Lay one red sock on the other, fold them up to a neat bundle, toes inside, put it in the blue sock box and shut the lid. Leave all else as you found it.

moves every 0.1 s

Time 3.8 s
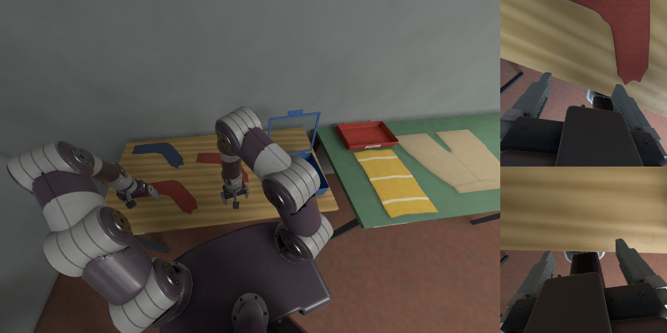C556 R480691336500600501594500534094e492567323 L377682330500600500594500533094e402567298

R501499499 L501499499
B504503499
B514510497
B526519494
B537526492
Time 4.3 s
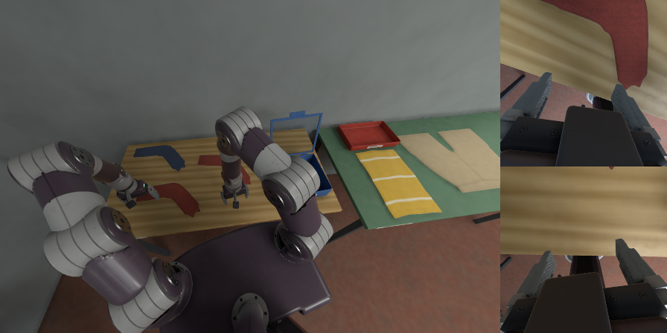C555 R479691337499600501594501534094e491567324 L376681331499600501594500533094e402568298

B543530491
B543530491
B537527492
B528520494
B515511497
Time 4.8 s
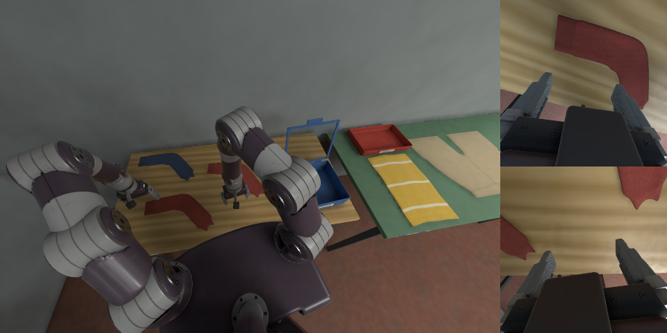C556 R481691335500600500594500534094e495566321 L378683329500600500594500533094e405567296

hold
R504499498
hold
hold
hold
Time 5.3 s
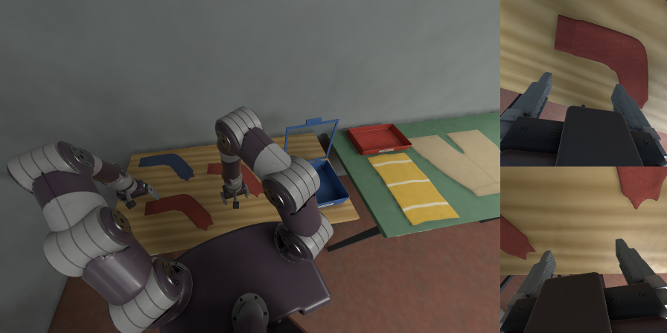C556 R480691337500600501594500534094e491567324 L377682330500600500594500533094e402567298

hold
hold
hold
hold
R499500499500501500493 L501500500500500500493
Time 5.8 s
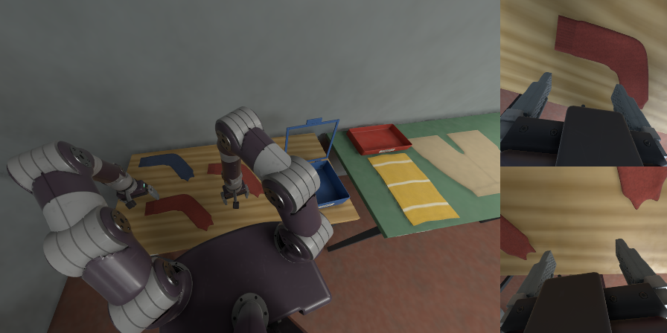C556 R480691336500600501594500533093e491567324 L377682330500600500594500533094e402567298

R491500496500507500500 L497504501
R482501491500514500493 L493509502500501500500
R473501487500522500500 L490514503500502500493
R466502484500527500493 L488517504500503500500
R462502482500529500500 L486521505500503500493
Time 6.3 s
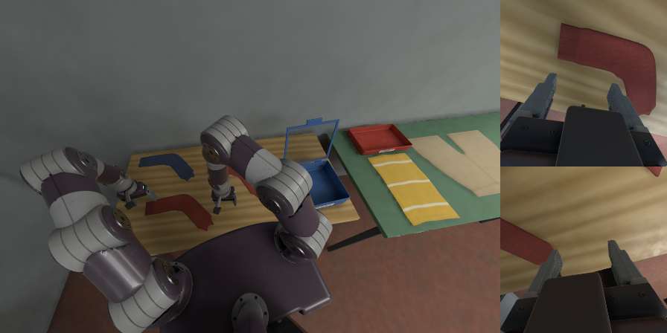C556 R466692330501600501600500498073e484569318 L372689332501600500595499530073e399574300

R461502482500530501493 L484523507501503501500
R461504482500530501500 L483524507501503501493
R462507482500530501493 L485524506500503501500
R461517482500528501500 L489522504500502501493
R462527483500525501493 L492519503
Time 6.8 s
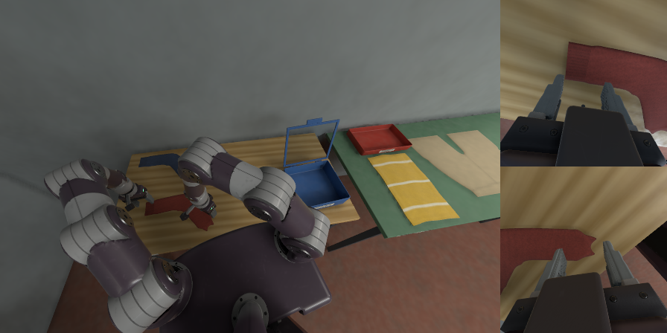C556 R445698321501600501585500447051e472576309 L364702335500600499597500526059e393589303

R471528486500519501500 L494514502501501501493
R480521490500512501493 L496509502
R490511494500506501500 L499504501500500501493
R498503498500502501493
L502498499500500500493
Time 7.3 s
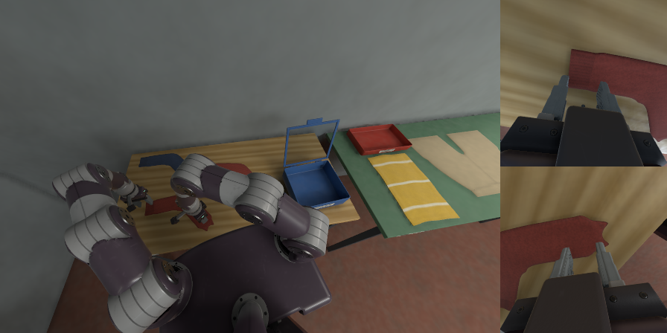C556 R437706317501600500575500434038e465587305 L363706336500600500597500525038e392594304

hold
R501500499
hold
hold
hold
R502498500 L502498499
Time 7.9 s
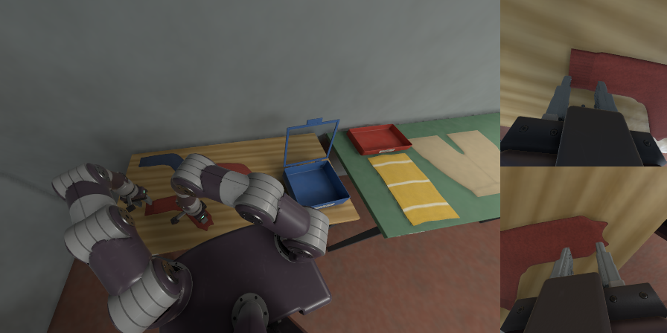C556 R437706317500600500575500434038e466587306 L362706336500600500597500525038e392594304

hold
hold
hold
R501507498 L501507499
R502522497499501501500 L502521499501500500500
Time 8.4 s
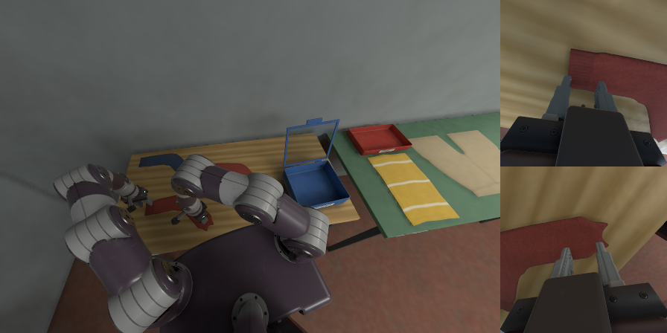C556 R437707317500600500575500434038e465588306 L362707335500600500597500525038e391595304

R502530498 L502530500
R502528499 L502529500
R501520499 L501520499500501501500
R501510499 L502509499
L502502499
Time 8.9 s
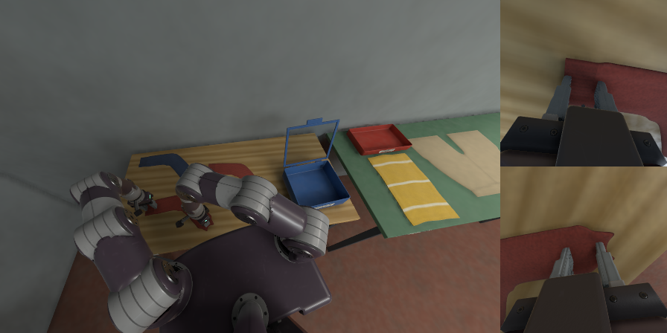C556 R437719317499600500574500433038e463598307 L363720336500600500597500524038e391606305

R502502499
hold
R502502499
hold
R501502500500500499493 L502501499500500500493
R499502502 L505501500500499499500
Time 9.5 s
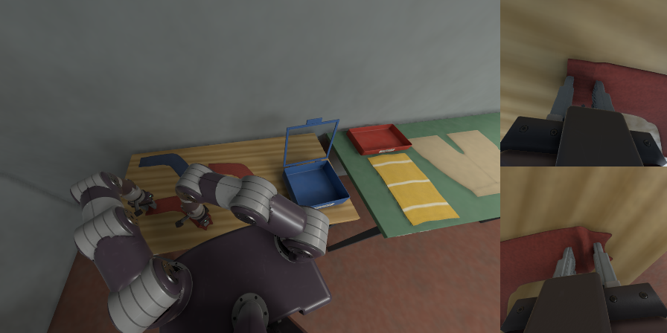C556 R437719317499600500574501433031e463598307 L363720336499600500597501524031e390606305

R499502503500500499493 L507501500500499499493
R498502503 L507501500
R498502503500500499493 L507501500500500499493
R497502503 L507501500
R498502503500500500493 L506501500500500500493
